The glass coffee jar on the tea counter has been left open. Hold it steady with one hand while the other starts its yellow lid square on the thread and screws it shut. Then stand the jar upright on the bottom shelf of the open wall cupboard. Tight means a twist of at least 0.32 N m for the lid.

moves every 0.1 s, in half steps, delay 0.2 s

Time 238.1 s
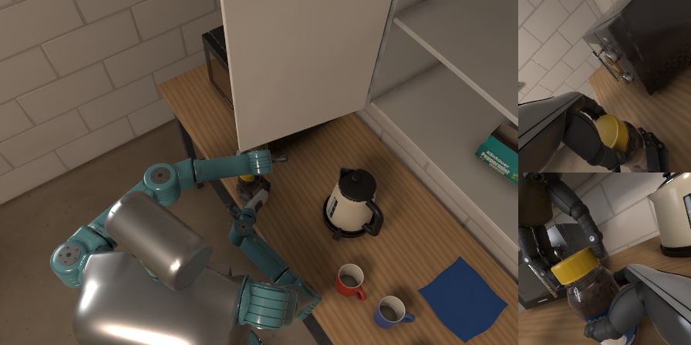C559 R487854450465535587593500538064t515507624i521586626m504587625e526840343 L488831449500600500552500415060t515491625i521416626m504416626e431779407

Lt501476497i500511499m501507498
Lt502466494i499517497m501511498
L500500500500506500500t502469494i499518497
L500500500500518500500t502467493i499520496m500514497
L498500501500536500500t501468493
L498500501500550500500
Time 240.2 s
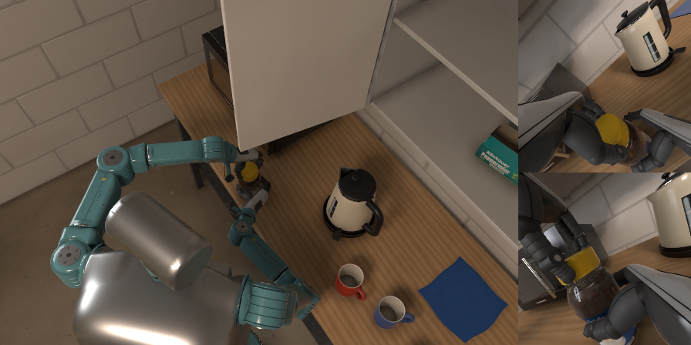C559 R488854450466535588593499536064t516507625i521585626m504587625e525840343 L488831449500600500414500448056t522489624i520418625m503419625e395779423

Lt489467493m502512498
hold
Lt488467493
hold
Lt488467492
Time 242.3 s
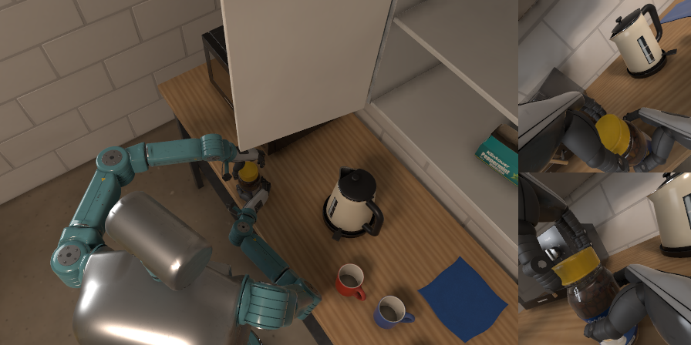C559 R487854450465535587593500537064t515507624i521585626m504587625e526840343 L488831449500600500413500451082t515503624i521405625m504405625e395779423

L500494500t500500501i500499500m500499500
L499484498
L497466500t500503500i500496500m500496500
L497446500
R500498500 L486436501500496500500t500505499i500495500m500495500
R500492500 L467440504500492500500t500504500
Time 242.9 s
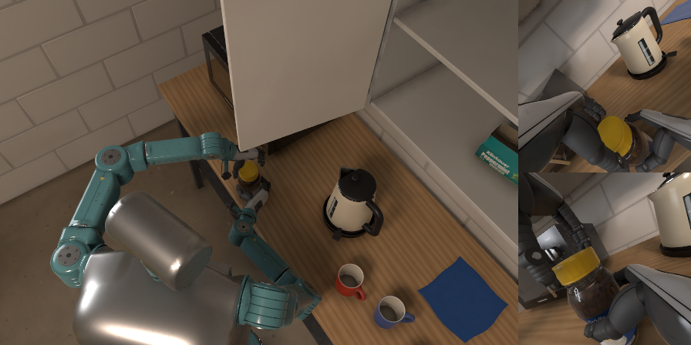C559 R487854450465535587593500537064t515507624i521585626m504587625e526840343 L488826449500600500413500451085t515503625i521402625m504403625e395775423

R502482499e509494505 L441454507500486500500t500505500i500496500m500496500
R507468499e515492506 L415470510500480500500t500503499m500496500
R517452496501502502500t505533494e520490502 L399480513500476500500t500503499i500497499m500496500
R532438492501504502500e527488498 L392484514498476501500t500503499i500498499m500497500
R548428486500506500500e537482498 L395486514498476501500m500498500
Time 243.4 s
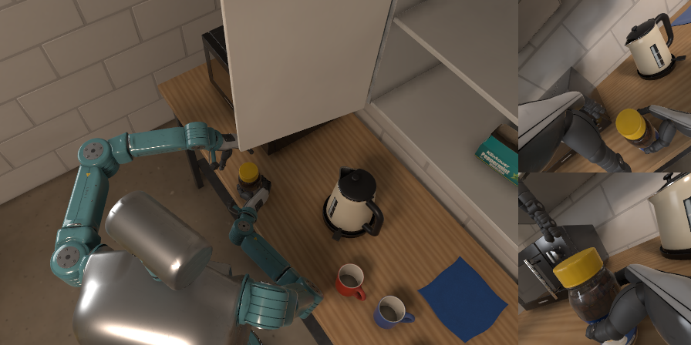C559 R488850449465535587593500537064t512507624i521585626m504587625e528839343 L473814451500600500420501441096t515509624i521396625m504397625e379769424

R563420485500508500500t506533494e544478497 L401488512498476501500
R571416483502510499500e547476495 L417490509498480501500i500499500
R573416482502510499500e549472496 L441492507498486501500
R573416482500510500500e550468498 L468494505500492500500
R574414483500510500500t506533494e548466499 L488498502
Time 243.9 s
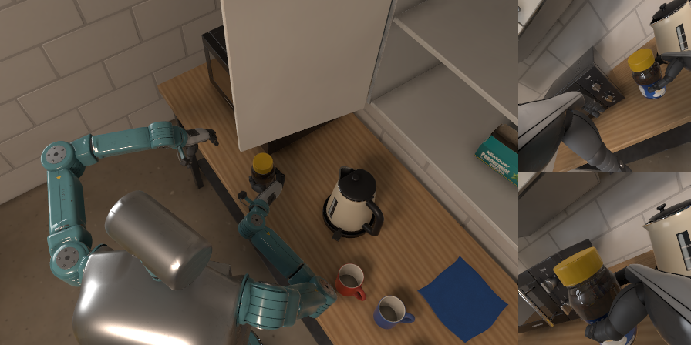C559 R504830445471534589595500531064t513507624i521585626m504587625e540833342 L448810454500600500433500426096t515512623i521394624m504394625e359767420

R574416480500510500500e547464497 L497500500
R574416480500510500500e547462497
R572414480500510500500e544460500
R570414478502512499500e540458501
R567416471502514499500e534460503
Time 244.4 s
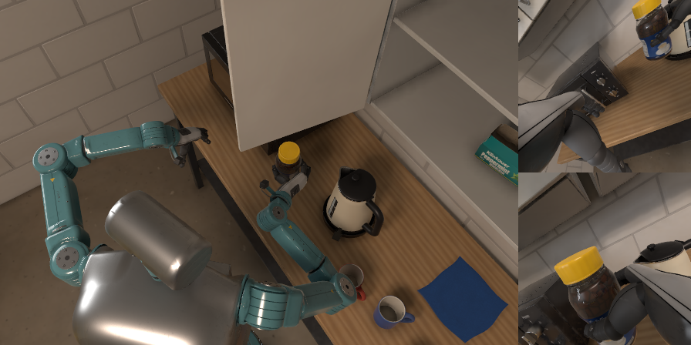C559 R524808440479534591597501523063t515507624i521585626m504587625e552823341 L445810455500600500435500424096t515512623i521394624m504394625e358767419

R560416463500518500500e529462510
R555414457500522500500e522462518
R552414450500526500500e518460524
R549414447500528500500e516460529
R548416445500528500500e514456533
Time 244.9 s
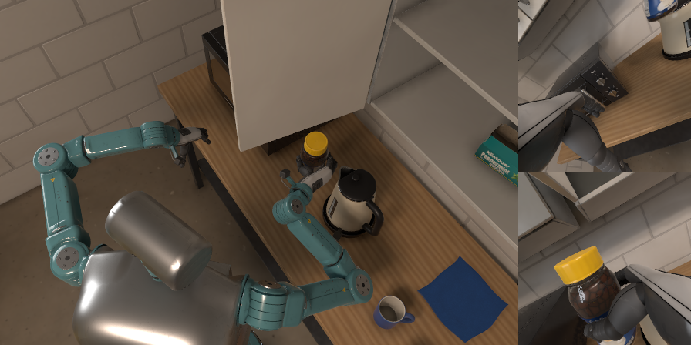C559 R541786431493534594600501507063t515507624i521585626m504587625e560812344 L446810455500600500435500424096t515512623i521394624m504394625e358767419

R532422461500520497500e541412515
R526444471499516498500e571358476
R527464473498516501500e559364459
R527470473500514503500e537394457
R519468479500510500500e522414467
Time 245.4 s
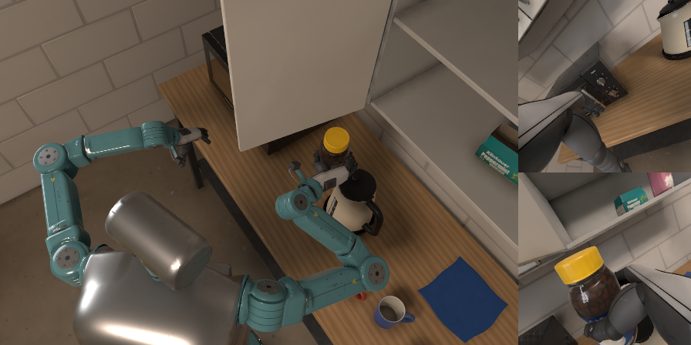C559 R551768420512534593599500487063t516507624i521585626m504587625e571787343 L445810455500600500435500424096t515512623i521394624m504394625e358767420

R519464479500510500500e513422471
R522460474498512501500e509418467
R527452470500514500500e505416462 Le500498500
R527446467500516500500e501422460
R527446467500516500500e493430467
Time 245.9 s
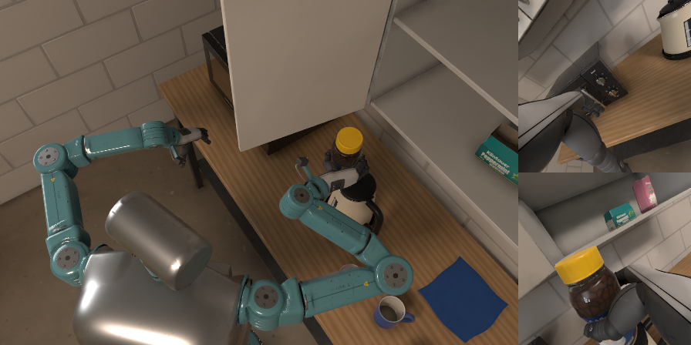C559 R557759414522535591597500476063t516507624i521585626m504587625e575765334 L446810455500600500435500424096t515512623i521394624m504394625e358767420

R529444469500516500500e490436466
R529442469500516500500e489440465
R530432467500518500500e485436466
R531416469502522499500e477426469
R529402476502524499500e469420479
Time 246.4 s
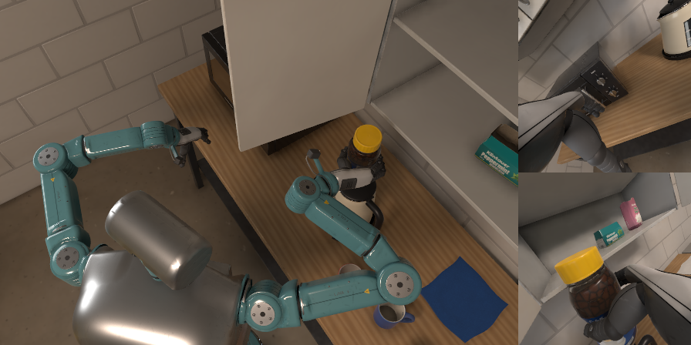C559 R566746405536535587592501462063t516507624i521585626m504587625e572749325 L446810455500600500435500424096t515512623i521394624m504394625e358767419

R523394487500522500500e464422494
R521400501500520500500e462432508
R527412514502518499500e469450523
R539434525502516499500e480472535
R553460536502514499500e489490540
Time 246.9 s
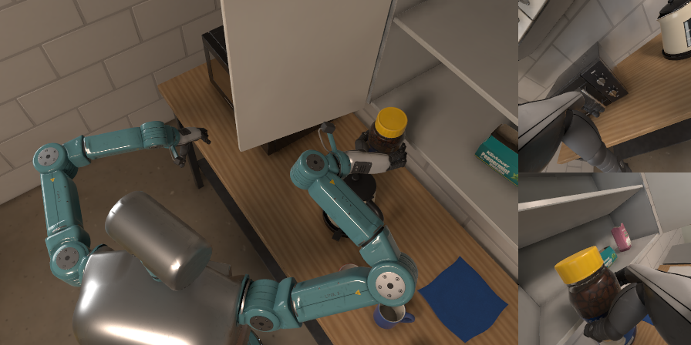C559 R574722402552535578583501445063t516507624i521585626m504587625e564731324 L445810454500600500435500424096t515512623i521394624m504394625e358767419

R564482543500514497500
R571496545499512498500
R571502545502508499500
R570506544502504499500
R563508539
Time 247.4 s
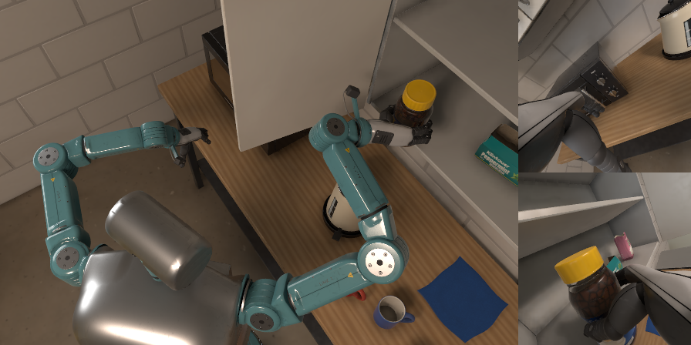C559 R591715412561536571576500435063t516507624i521585626m504587625e562730334 L446810455500600500435500424096t515512623i521394624m504394625e358767419

R554508534
R542510525
R527510517
R515512509e501502504
R504512505e502500499
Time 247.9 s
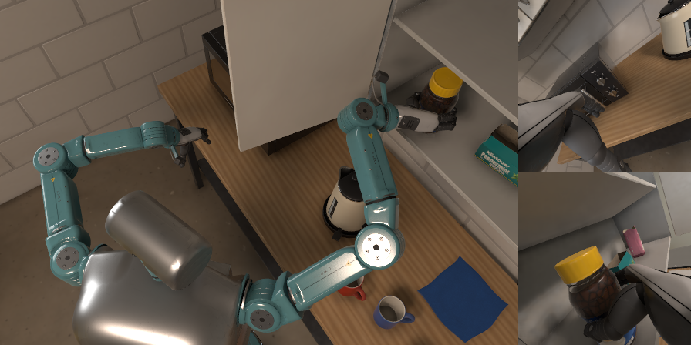C559 R605718421562535570575500434063t516507624i521585626m504587625e562732340 L446810455500600500435500424096t515512623i521394624m504394625e358767419

R498512501e503502497
R497510500
R499508498
hold
Rt502533494m499488498
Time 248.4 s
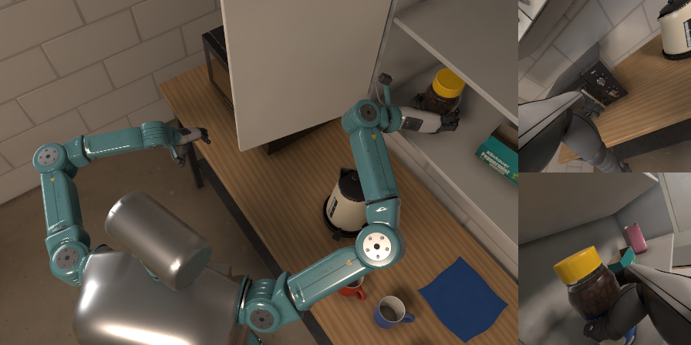C559 R607720422562534571575500434063t516507624i521585626m505587625e562733339 L445810454500600500435500424096t515512623i521394624m504394625e358767419

hold
hold
hold
R500504500
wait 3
R502506499t500522498i500486499m500492500
Rt500505500i500497500m500498500
Rt500499500i500501500m500501500
Rt500499500i499502500m500501500
Rt500499500i499502500m500502500
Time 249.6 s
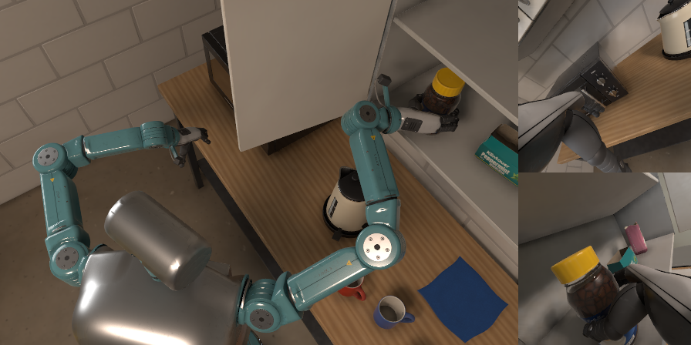C559 R607721422562534571575500434066t516506624i522586626m505587625e563733339 L445810454500600500435500424096t515512623i521394624m504394625e358767419

R500502500t500499500i500503500m500503500
Rt499493500i500507500m500507500
Rt499488500i500512500m499511500
Rt499487499i500514499m499514500
Rt499493500i500509499m500509500
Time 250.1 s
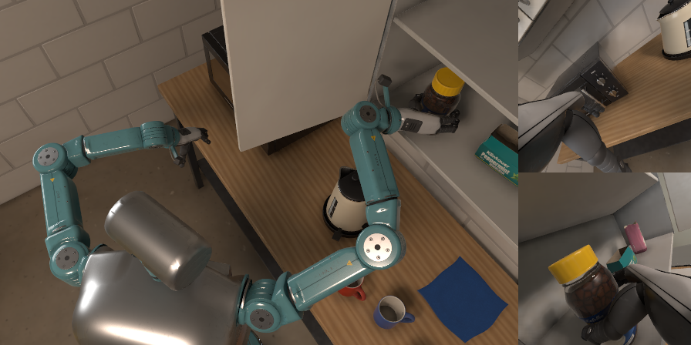C559 R607721422562535570575501434078t516500624i521592626m505593625e563733339 L445810454500600500435500424096t515512623i521394624m504394625e358767419

Ri500502500m500503500
Rt500501501
R499500498t500501500i500499500
R494500492
R486498483t500498499i500503499m500502500
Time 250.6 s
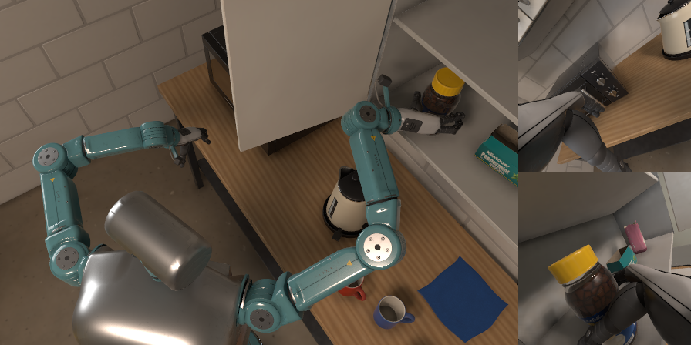C559 R607721422562535570575501434096t515491624i521603625m504603626e563733339 L445810454500600500435500424096t515512623i521394624m504394625e358767419

R476496471
R470496467e512512483
R481498480t500499500e513524500
Re513532515
Re512534521
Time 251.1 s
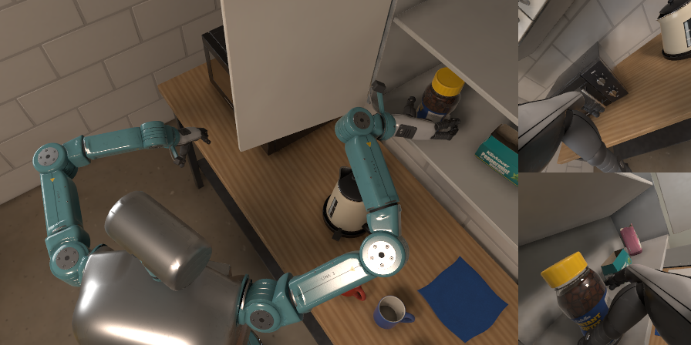C559 R601721416562534571575501434096t515489623i521604625m504605626e565736336 L445810454500600500435500424096t515512623i521394624m504394625e358767419

Re511534522
Re509534524
Re508536525
Re505532525
Re503532523
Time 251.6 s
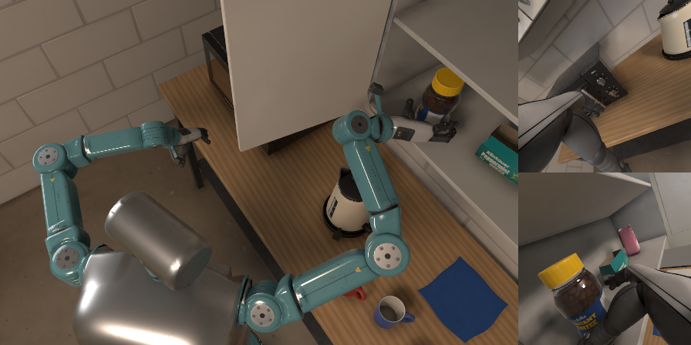C559 R601721416562535571575501434096t515489623i521604625m504605626e568745342 L445810454500600500435500424096t515512623i521394624m504394625e358767419

Re502532524
Re500534528
Re497532531
Re496530529
Re494534531
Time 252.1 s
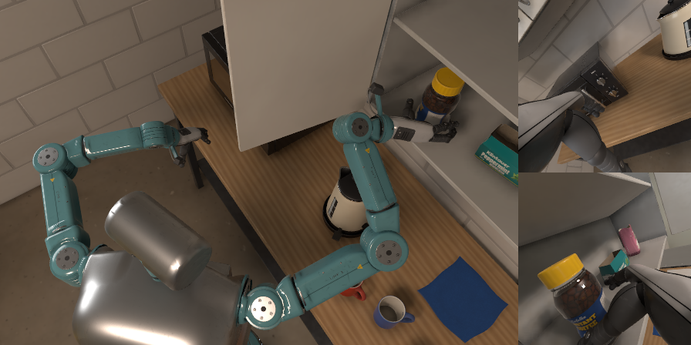C559 R601721416562535571575501434096t515489623i521604625m504605626e568754349 L445810454500600500435500424096t515512623i521394624m504394625e358767419

Re491530533
Re490532535
R500500500e486532537 Le500502500
Re482534538
Re481530537
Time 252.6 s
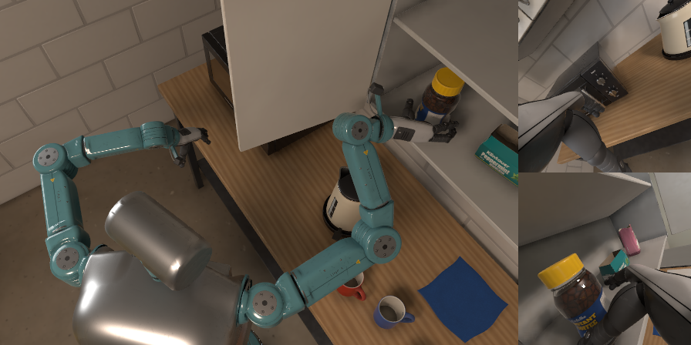C559 R601721416562535571575501434096t515489623i521604625m504605626e566762357 L445810454500600500435500424096t515512623i521394624m504394625e358767420

Rt500501500i499500500m500499500e476530540
R485498489t500499500i500502500m500502500e468534547
R467496470e448544566
R454496450e432548574
R446500441e423536574
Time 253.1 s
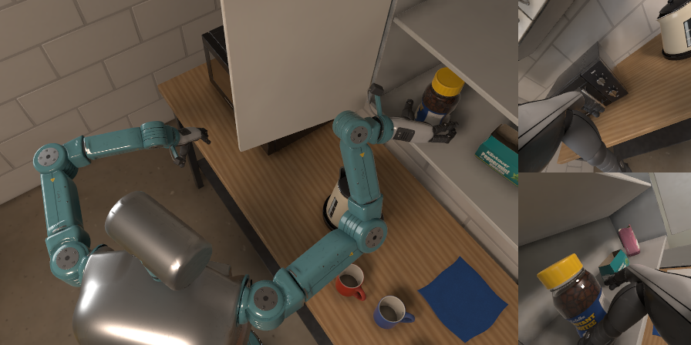C559 R599720414561535571575501434096t515489623i521604625m504605626e558771370 L446810455500600500435500424096t515512623i521394624m504394625e358767420

R445500439e424522562
R443502440e428510551
R454500450e444500536
R466500465e462498523
R480498482e477494513
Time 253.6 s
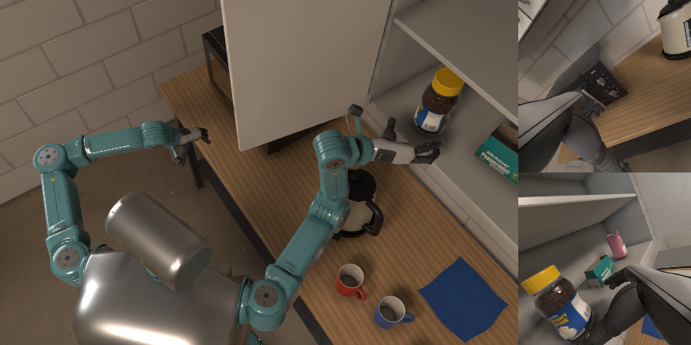C559 R585721399561534571576501435096t515488623i521604625m504607626e539777385 L445810455500600500435500424096t515512623i521394624m504394625e358767420

R492498494500502500500e491494505
R499498498
hold
hold
hold
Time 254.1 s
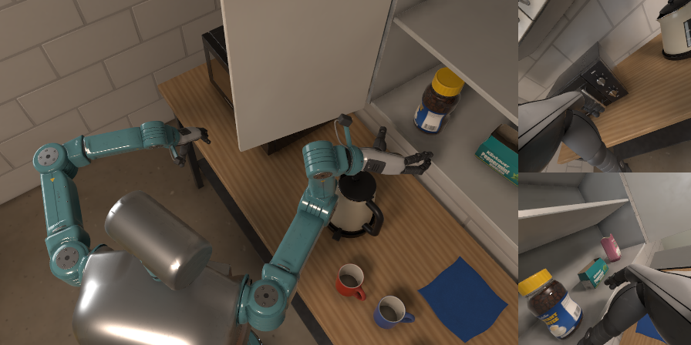C559 R582721395562534570575501434096t515488623i521604625m504607626e537776386 L445810454500600500435500424096t515512623i521394624m504394625e358767419

hold
hold
hold
hold
hold
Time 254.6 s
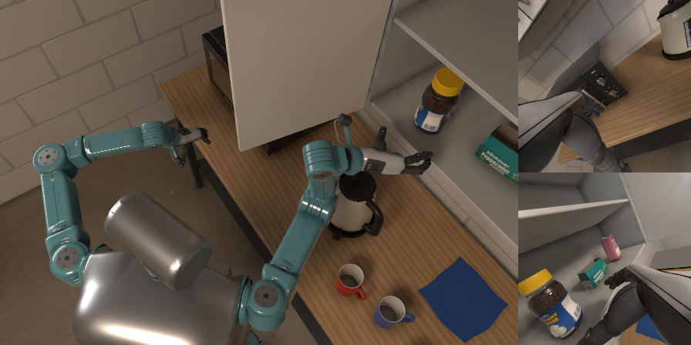C559 R582720395562534570575501434096t515488623i521604625m504607626e537776386 L445810454500600500435500424096t515512623i521394624m504394625e358767419

hold
hold
hold
hold
hold
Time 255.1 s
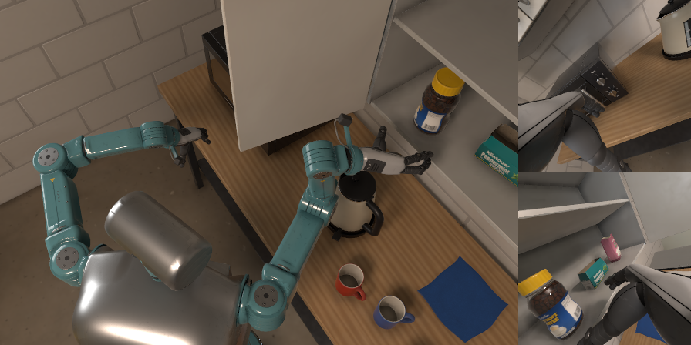C559 R582720396562534570575501434096t515488623i521604625m504607626e537776386 L445810454500600500435500424096t515512623i521394624m504394625e358767419

done
